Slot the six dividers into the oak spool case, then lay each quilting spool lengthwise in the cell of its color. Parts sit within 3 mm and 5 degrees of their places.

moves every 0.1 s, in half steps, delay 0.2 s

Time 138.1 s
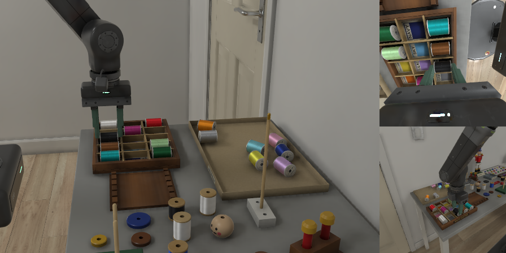C523 R452611498500600500401500483042e406473491

hold
hold
hold
hold
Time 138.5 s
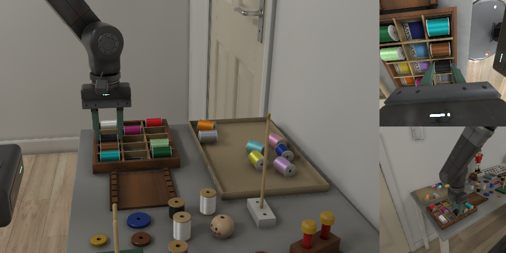C523 R452611498500600500401500483042e406473491

R500500500
hold
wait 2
R498484500
R502468500500498500500
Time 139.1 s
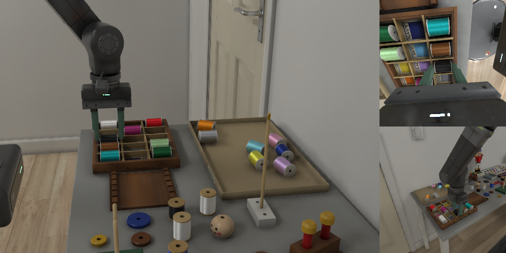C523 R452611498500600500401500483045e406473491

R524466497500488500500
R550472493500478500505
R578480490500468500500
R596486487500458500500
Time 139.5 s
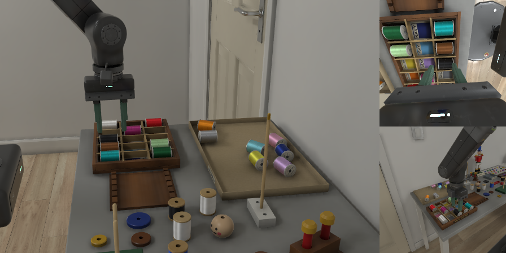C523 R457605497500600500403500475045e404472489

R606490487500454500500
R608492487500452500500
R608492487500452498500
R606494487500452498500
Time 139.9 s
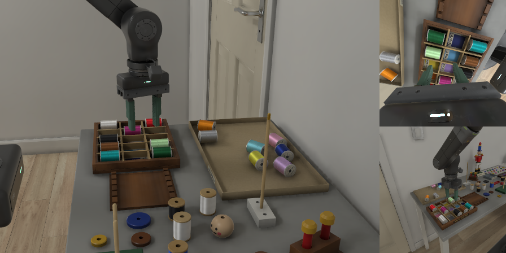C523 R480603495500600500417500445050e417477489

R606496487500454500500
R606498487500454500500
R606498485500452498500
R606500487500452498500
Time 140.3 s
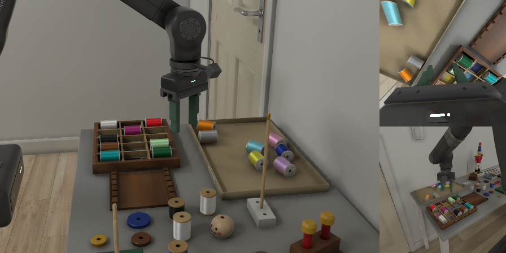C523 R503602492499600501441500420050e432485489

R606500487500454498500
R606502487500454498500
R604502487500452498500
R604506487500452498500
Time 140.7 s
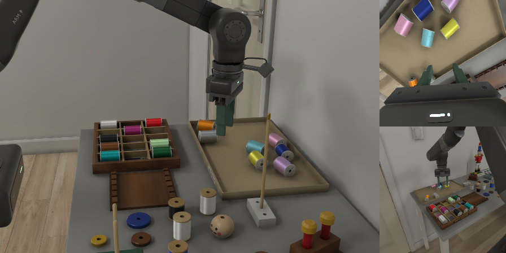C523 R526602489500600501472500404050e447496489

R604508487500454498500
R596510489500458498500
R574512492500468498500
R548514493498478498500
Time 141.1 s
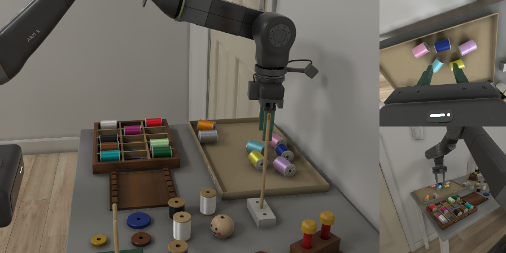C523 R549604487500600501506501400050e462514488

R522512497
R506510500
hold
R498502500500500500500
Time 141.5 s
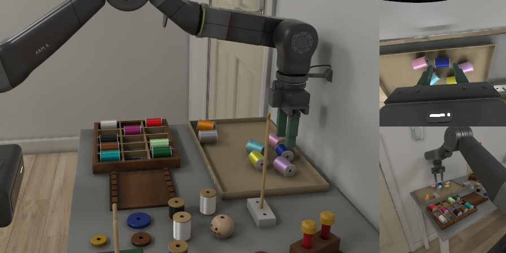C523 R556607486500600500516500401050e467521488

hold
R498498500
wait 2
R498498502
R496498502
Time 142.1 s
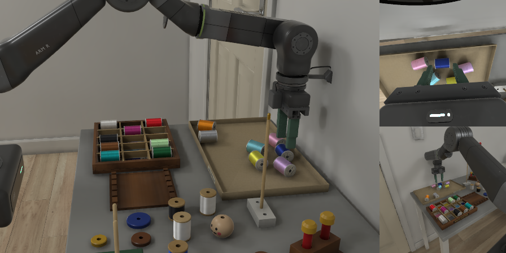C523 R556608486500600500516500401050e467521488

hold
hold
hold
R498512500
R498524502
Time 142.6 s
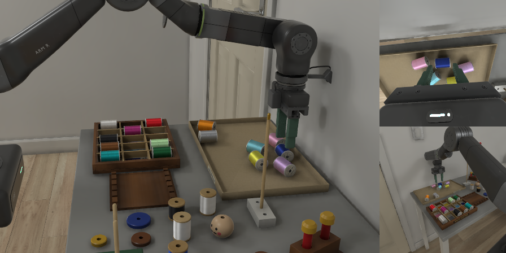C523 R555608486500600500516500401050e467521489

R498526502
R498518500
hold
hold
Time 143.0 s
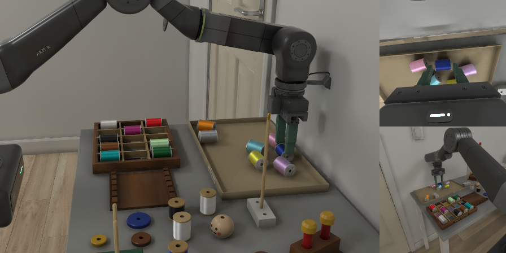C523 R555612486500600500516500401050e468523489

R500498500502500500489
hold
R498498500
hold
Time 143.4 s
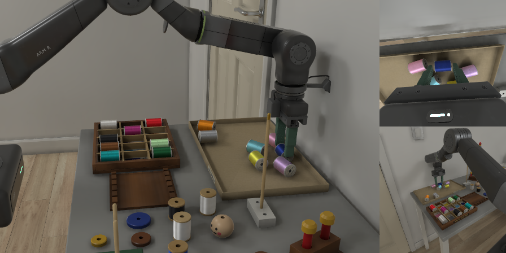C523 R555613486500600500516501401050e468523489

hold
hold
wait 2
R498486500
R498472500
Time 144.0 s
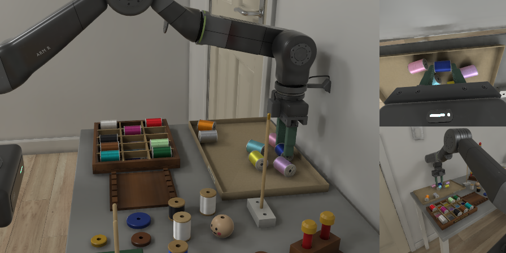C523 R555613486500600501516501401042e468523489

R498458500
R494452500498498500500
R476456497498488500500
R454462497500476500500
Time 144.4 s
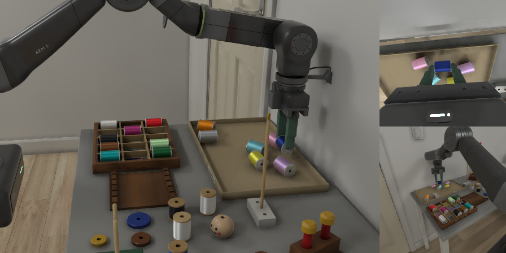C523 R555605486500600500517500401042e466520488

R426472494502462500500
R408478491500452500500
R398484489500446500500
R396488491500446500500
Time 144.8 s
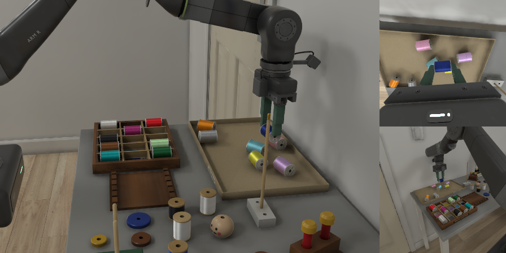C523 R541599485500600500541500409042e455505487

R396492491500446500500
R396492491500446500500
R396494489500446500500
R398496489500446500500
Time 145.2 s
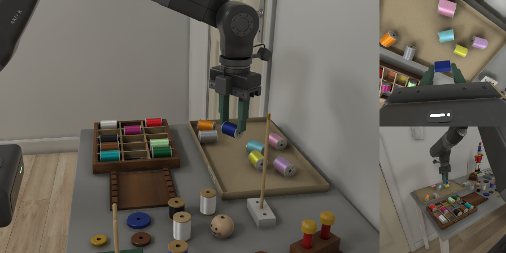C523 R516597482501600501577500437042e440490485

R398498491498446502500
R398500491498446502500
R396502491500446500500
R398504489500446500500
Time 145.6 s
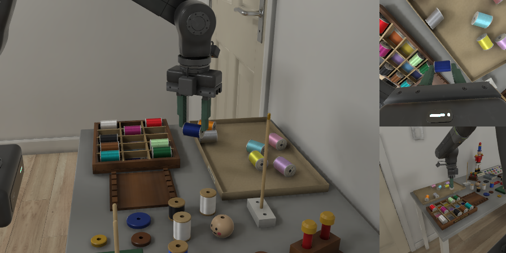C523 R497597481500600500595500468042e425480484

R400508489500448502500
R408512491500452502500
R430514494500464500500
R456514497500476500500
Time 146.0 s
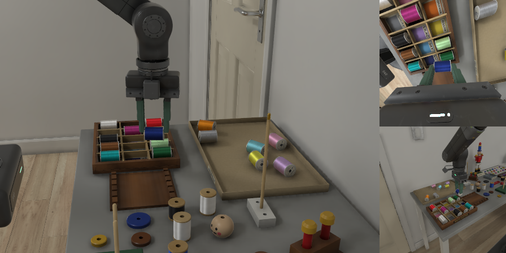C523 R476599478500600500600500506042e412474482

R480514497500488500500
R492512500
hold
hold
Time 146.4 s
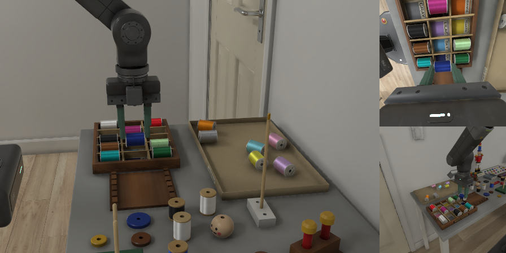C523 R470602478500600500598499517042e410473482

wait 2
R500500500
hold
R500500500
hold
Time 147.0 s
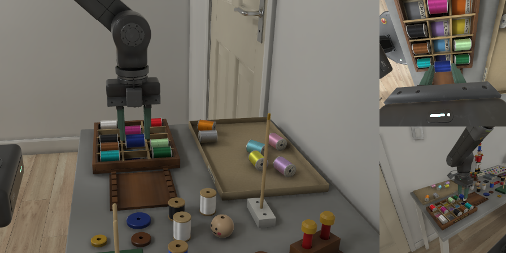C523 R470603478500600500599500517042e410473482

hold
R500514498
R500528498
R500534500
R498532500
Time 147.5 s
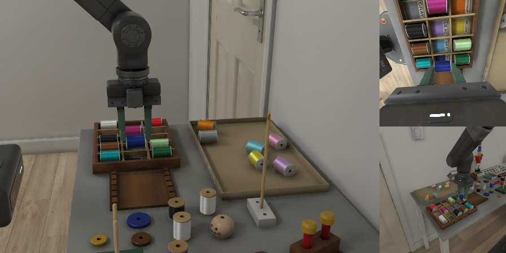C523 R470605478500600500599500517042e413474482

R498524500
R498514500500500500503
hold
hold
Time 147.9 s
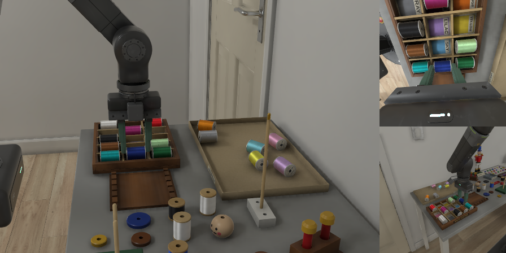C523 R470611478500600500599500517042e418476483

hold
hold
hold
R498484500
R502470498500502500500
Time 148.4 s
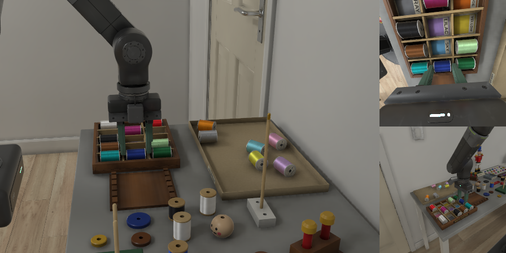C523 R470611478500600500599500517045e418476483

R524466497500512500500
R550472493500524500506
R580478490500536500500
R598484489500546500500
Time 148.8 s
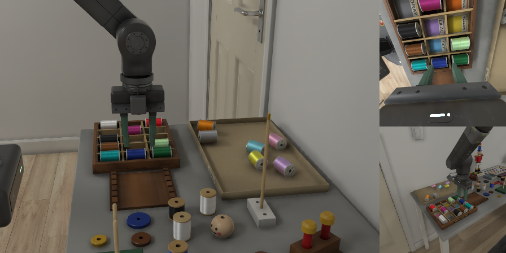C523 R476605477500600500600500508045e416476482

R608488487500552500500
R610492487500552500500
R610494487500552500500
R608496487500552500500
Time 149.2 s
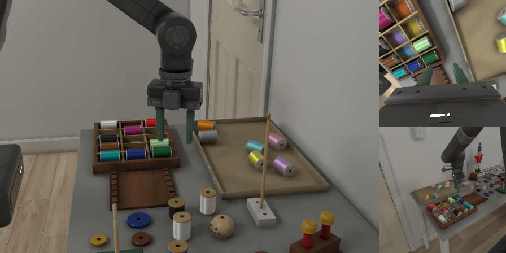C523 R499602475500600500596500472051e430482481

R608498487500552498500
R608500489500552498500
R608502489500552498500
R608504487498550498500
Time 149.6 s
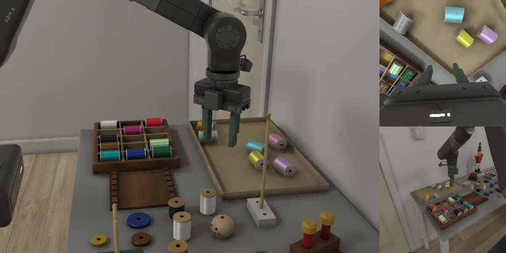C523 R522602472500600500578501437051e445494481

R606508487498550500500
R598512489500548500500
R576514492500536498500
R548514495500524498500
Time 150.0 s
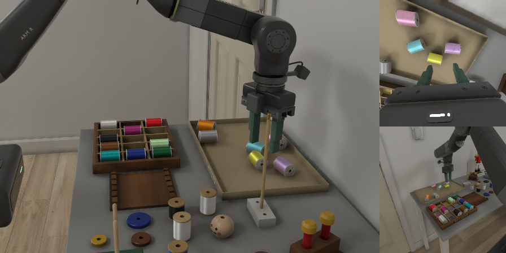C523 R545604469499600500549500413051e461510480

R522514497
R506512498
R500504500500500498500
hold
